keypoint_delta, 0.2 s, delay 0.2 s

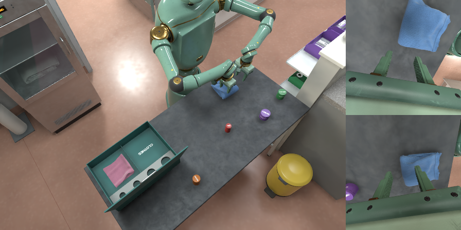R 226 1267 918, 3 100 6, -64 -3 77, 50. L 332 1266 1005, -8 100 -2, -64 -3 77, 49. Base. Camera 1398, -6 86 50, 100 8 0

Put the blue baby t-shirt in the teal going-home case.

R520540490467506540475482531 L507541475476481532466506540 B500500500
